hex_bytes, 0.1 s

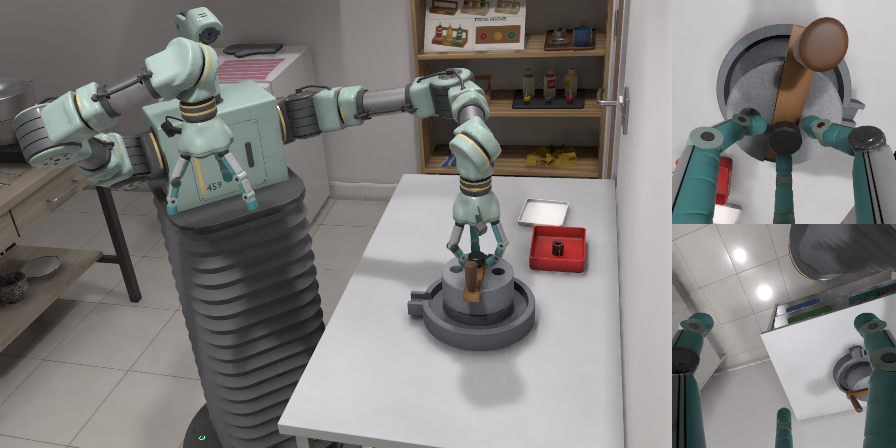R -276 559 1167, 0 100 0, 91 0 42, 142, tips 0 -82 147, 71 41 147, -71 41 147. L 193 799 1263, -1 100 0, -90 0 -44, 41, tips 0 29 147, 24 -14 147, -25 -14 147. Base. Camera 953, -6 48 88, 99 11 0

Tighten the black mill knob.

8008008008008008000008008008008008008008008008007FF8057FB7FC80155BB5E800800800800800800800800800800800800
